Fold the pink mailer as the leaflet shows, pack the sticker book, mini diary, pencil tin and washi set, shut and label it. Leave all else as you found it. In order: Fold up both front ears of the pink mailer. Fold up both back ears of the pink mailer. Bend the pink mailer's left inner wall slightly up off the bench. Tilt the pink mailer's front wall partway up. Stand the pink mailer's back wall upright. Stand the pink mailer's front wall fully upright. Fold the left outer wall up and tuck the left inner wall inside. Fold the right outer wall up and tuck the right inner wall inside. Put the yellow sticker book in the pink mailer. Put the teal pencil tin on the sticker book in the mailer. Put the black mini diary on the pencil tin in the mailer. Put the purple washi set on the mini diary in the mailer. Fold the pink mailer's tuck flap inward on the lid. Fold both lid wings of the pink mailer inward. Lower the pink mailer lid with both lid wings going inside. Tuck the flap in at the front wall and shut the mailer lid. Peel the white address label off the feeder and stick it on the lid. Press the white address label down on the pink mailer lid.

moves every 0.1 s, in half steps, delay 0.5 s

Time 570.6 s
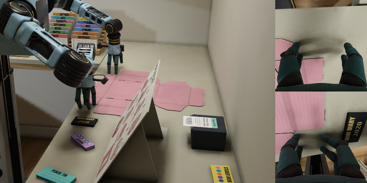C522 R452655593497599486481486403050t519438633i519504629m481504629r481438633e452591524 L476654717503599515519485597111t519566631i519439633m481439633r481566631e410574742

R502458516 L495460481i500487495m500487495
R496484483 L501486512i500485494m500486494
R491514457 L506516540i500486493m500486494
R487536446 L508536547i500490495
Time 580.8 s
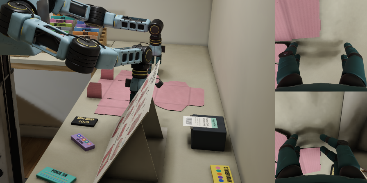C522 R504653579497599484483484403055t519434631i519504629m481504629r481432630e459582529 L527653710502599515517485597112t519566631i519433631m481433631r481566631e450589712

R503502519i500546498m500546498r500495500 L492502479
R502478521500498496500 L494478478500500496500
R503452523500498491500 L494452473500500491500
R504436535499498488500t500496499 L492436464499502488500i500497499
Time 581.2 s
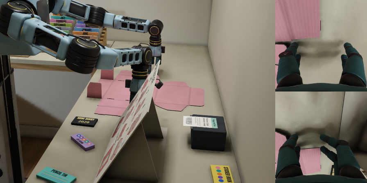C522 R504653579497599484483484403055t519435631i519507630m481507630r481433631e459582529 L527653709502599515517484597112t519566631i519434631m481434631r481566631e450589712

R506436546499498488500t500494498i500501499m500501499r500495498 L491434455499502488500i500495498m500495499
R507446553499500488500r500496498 L490448448497502488500i500495498m500495498
R506458555499500488500r500498499 L489468441497500488500i500495498m500495498
R506470546499500488500t500497499r500501500 L487500440497500488500i500498499
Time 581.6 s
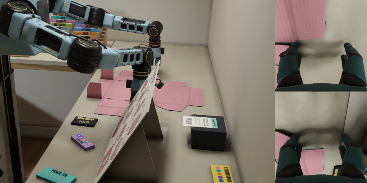C522 R505653582498599484483484403110t519438632i519564632m481564632r481438633e460582532 L526652706503599516516484597112t519566631i519438633m481438632r481566631e449590713

R505482539499498488500t500498499r500501500 L488526442498500490500i500499500
R506492546500498491500 L490540458499500493500i500501500m500499500
R508498562 L495538476
R510512572 Lm500501500
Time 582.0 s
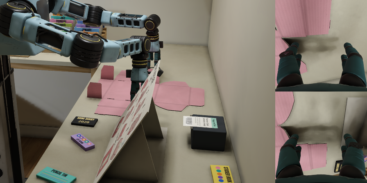C522 R507643589505598483483484403112t519434631i519566631m481566631r481433631e463578536 L525643699511598514516484597112t519566631i519434631m481434631r481566631e447589716

R509526574t500499500
R508542562t499500500 L497500501
R506552551t500501500 L497494501m500499500
R504556537501500498500t500502501r500499500 L497484497
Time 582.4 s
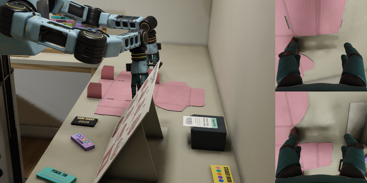C522 R508640596510598482483484403112t519432631i519566631m481566631r481434631e464578540 L524646691515598513515484598112t519566631i519433631m481433631r481566631e446592716

R501550522 L497476488
L494472469m500499500
R499512502r500499500 L490476448i500499500
R499506497r500497499 L488500433
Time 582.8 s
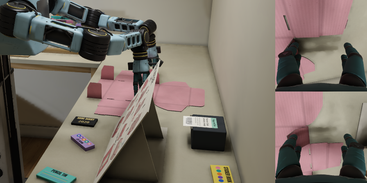C522 R510645609510598482483484403112t518432630i519566631m481566631r481435631e466580554 L524649690516598513515484598112t519566631i519435631m481435631r481566631e445593715

R499506497 L488526432m500499499e515512471
L491548441i500497499
Rr500496499 L491554455i500496499
R500508500 L496544470
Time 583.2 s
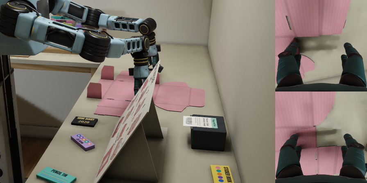C522 R511651612511598483483485403112t518434631i519566631m481566631r481436632e465583558 L524646689516598513515484598112t519566631i519435631m481434631r481566631e446592715

R502508501497500503500 L501522487499500502500i500497499m500501500
R500494496498502514500r500496498 L501498503503500514500
R489474484501502529500r500495498 L495472515508498527500i500494497
R460438463500502526500r500495498 L474436534508498526500
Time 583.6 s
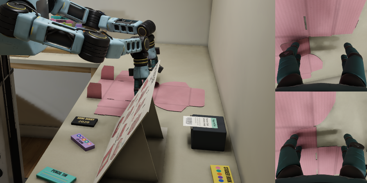C522 R511651612511598484483486402112t518434631i519566631m481566631r481435632e465583557 L522648679516598514515484598112t519566631i519436632m481434631r481566631e448594711

R424410449502500516500 L443408551
R393428479507500505500r500499499 L399416576
R379466528511500500500r500502500 L373444600i500501501
R385502583513500499500r500503501 L382480625i500503501
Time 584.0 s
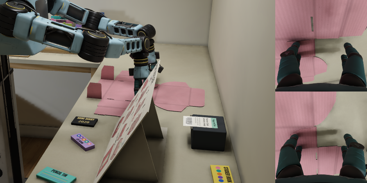C522 R511651612509598484483486402112t518434631i519566631m481566631r481435632e465583558 L521652676514598512515486598112t519566631i519437632m481434631r481566631e449595708

R399522622515500500500 L407506647
R417538645518500499500 L442520662i500502501
R433548652518500499500 L466524668
R453558632514500497500 L484524666
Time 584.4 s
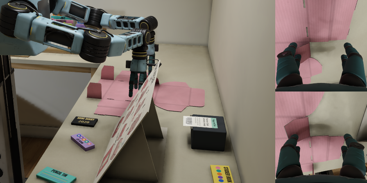C522 R499641608499599487484487402112t518434631i519566631m481566631r481431630e465580546 L512640684503599515516485597112t519566631i519431630m481435631r481566631e443590720

R470562603 L495526655
R486558562 L503534622
R493550530 L506542581
R499538506 L505544539
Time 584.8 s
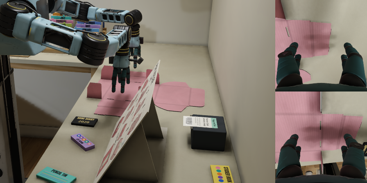C522 R484644627499600495484495401112t518434631i519566631m481566631r481434631e464585558 L498641708503599515516485598112t519566631i519434631m481435631r481566631e426585734

R499526497 L502542510
R499516493 L499530497
hold
Rt500501500
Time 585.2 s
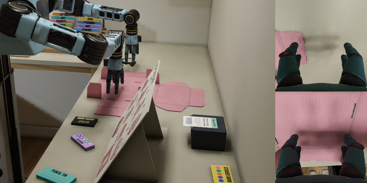C522 R479654644500600499484499401112t518434631i519566631m481566631r481434631e461589570 L498646732502599514516485598112t519566631i519434631m481435631r481566631e422582737

Rr500502501
Ri500500501
Rt500502500m500499501
hold
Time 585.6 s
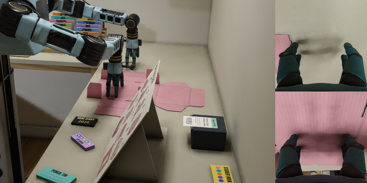C522 R479657644501600500484500401112t518433631i519566631m481566631r481433631e461590570 L498652735502599515516485597112t519566631i519434631m481435631r481566631e422584736

hold
Ri500499501r500502501 L501498498
Rt500502501i500499500
Rr500503501
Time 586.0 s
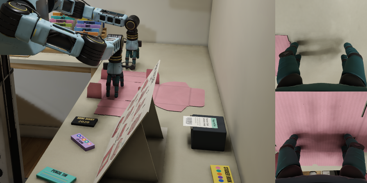C522 R479657644501600500484500401112t518433631i519567631m481567631r481433631e461590571 L498653735502599515516485597112t519566631i519434631m481435631r481566631e422584736

Ri500498500
hold
Rt500502502
Rm500498501
L499484497
L499458497
Rr500504501 L503450497
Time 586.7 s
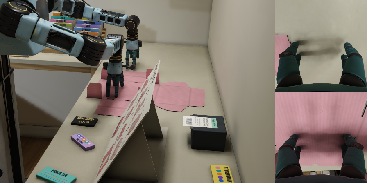C522 R479657644501600500484500401112t518434630i519567631m481567631r481433631e461590571 L498653735502599515516485597112t519566631i519434631m481435631r481566631e422584736

L510468493500502500500
L510502491
Ri500498501 L508534492
Rt500503500r500504502 L503542497
L501530498
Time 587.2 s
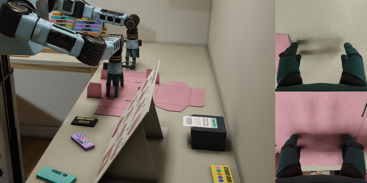C522 R479657644501600500484500401112t518433631i519566631m481566631r481433631e461590570 L498649735503599515516484597112t519566631i519434631m481435631r481566631e422583737

hold
L499504497
Rm500497501
hold
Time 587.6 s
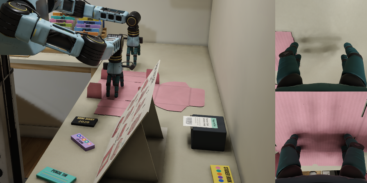C522 R479657644501600500484500401112t518433631i519566631m481566631r481434630e461590571 L500649734502599515517485597112t519566631i519434631m481435631r481566631e423584736

Rt501503501 L498500499
L498508499
Ri500497501 L498516499
Rr500505502 L498514495
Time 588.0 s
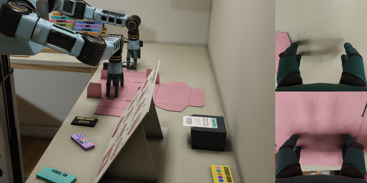C522 R479657644501600500484500401112t518434631i519567631m481566631r481433631e461590571 L500653734503599515517485597112t519566631i519434631m481435631r481566631e424585735

L498506490
Rt500503502i500497502 L495500481e501494503
L495500472m500499500
hold
Rm500497502 L499500487
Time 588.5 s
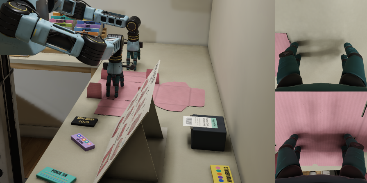C522 R479657644501600500484500401112t519434631i519566631m481566631r481433631e461590571 L500654734503599515517485597112t519566631i519434631m481435631r481566631e424586735

L499490493i500494498
Rt499503501i500496501r500505502 L501474494i500493497
Rm500496501 L499456488i500491496m500496499
L497444481i500490496
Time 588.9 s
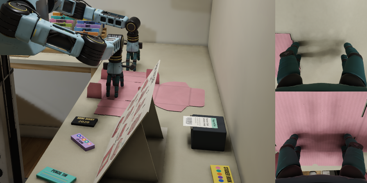C522 R479657644501600500484500401112t519434631i519567631m481566631r481434631e461590571 L499654731503599515517485597112t519566631i519438633m481435631r481566631e424585735

L495440472i500489496m500495499
Rm500496501 L495442463i500488495m500494498
L492454457i500486494m500493497
Rt500502501 L495468463i500485494m500493497
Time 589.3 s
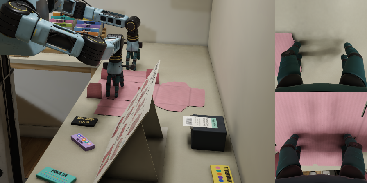C522 R479657644501600500484500401112t518434631i519567631m481567631r481434631e461590570 L499651731503599515517484597110t519566631i519440633m481437632r481566631e424584736

Ri500495502m500495502 L499486493i500482492m500499499
L506502527i500480492m500502501
L509524550i500480492
L511544559i500492497
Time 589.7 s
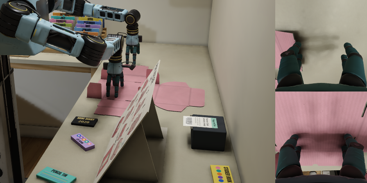C522 R479657644501600500484500401112t518434631i519567631m481567631r481434631e461590570 L498642727503599516517484597107t519566631i519442634m481434631r481566631e423582737

R500514496 L508564547i500506503m500501500
L503576528i500510505
Rt500503501 L498560499i500509504
L495536481
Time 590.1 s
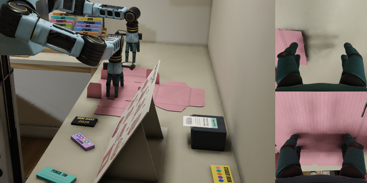C522 R479657644501600500484500401112t518434631i519566631m481566631r481434631e461590570 L499641727503599515517485597112t519566631i519429629m481432631r481566631e423581737

L494514473
Rt501503501r500506502 L495498476
L495476476
L494456473
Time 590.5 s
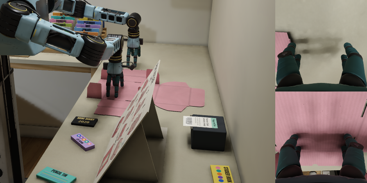C522 R479657644501600500484500401112t518434631i519566631m481566631r481434631e461590570 L500652734502599515517485597112t519566631i519431630m481434631r481566631e424584735

Rt500503501 L494444464i500493497
Rm500495503 L492444457i500491496m500495498
L491452450491502500500i500488496m500493498
Rm500494503 L491468450483502504500i500485495m500491497
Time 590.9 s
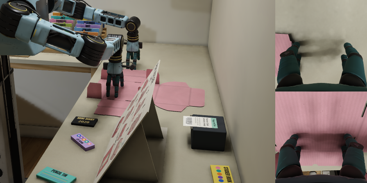C522 R479657644501600500484500401112t519434631i519567631m481567631r481434631e461590570 L499653731503599515517484597110t519566631i519439633m481436632r481566631e424585735

Rt500502501i500494502 L493502456481500505500i500484494m500490496
L495536467481500505500
Rm500494502 L497558472486500503500i500491496m500497499
L495564476490500502500m500502501
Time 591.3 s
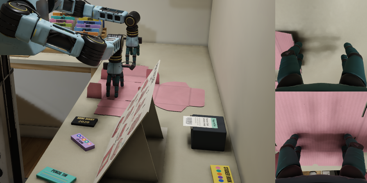C522 R479657644501600500484500401112t519435631i519567631m481567631r481434631e461590570 L498644726503599515517485597108t519566631i519442634m481440633r481566631e423582736

L496554479494500499500i500498498
L496544479496500500500i500501500m500503501
Rr500505503 L496522479494500499500i500502501
L494502478493500501500i500503501
